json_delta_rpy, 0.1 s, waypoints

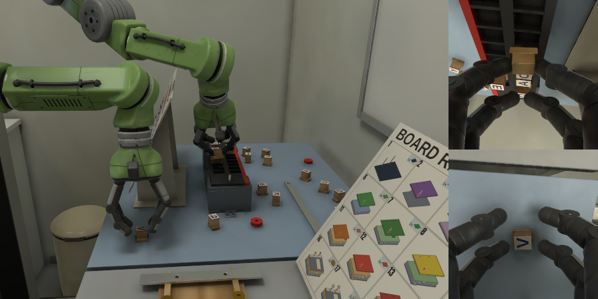R 321 -256 48, 2 -19 -98, -100 -9 0, 29, tips 18 -22 146, 18 22 147, -18 22 147, -18 -22 147. L 486 -23 119, 9 50 -86, -99 0 -10, 16, tips 18 16 147, 18 -17 147, -18 -11 145, -18 9 145. Base. Camera 405 -883 434, 11 93 -36, 99 -11 2

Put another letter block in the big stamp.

{"right": {"position": {"x": 0.0, "y": 0.0, "z": -16.0}, "rotation": {"roll": 0.3, "pitch": 0.2, "yaw": -0.3}, "grip": 0.22, "thumb": {"thumb_x": 0.0, "thumb_y": -0.1, "thumb_z": 0.0}, "index": {"index_x": 0.0, "index_y": 0.1, "index_z": 0.0}, "middle": {"middle_x": 0.0, "middle_y": -0.5, "middle_z": -0.7}, "ring": {"ring_x": 0.0, "ring_y": 0.1, "ring_z": 0.0}}, "left": {"position": {"x": 0.0, "y": 0.0, "z": -18.0}, "rotation": {"roll": 0.7, "pitch": 0.0, "yaw": 0.5}, "grip": 0.01, "thumb": {"thumb_x": 0.0, "thumb_y": -2.2, "thumb_z": -1.2}, "index": {"index_x": 0.0, "index_y": 3.0, "index_z": -1.0}, "middle": {"middle_x": 0.0, "middle_y": -3.0, "middle_z": 0.4}, "ring": {"ring_x": 0.0, "ring_y": 2.1, "ring_z": 0.3}}, "base": {"forward": 0.5, "left": 0.3, "turn_left": 0.0}}
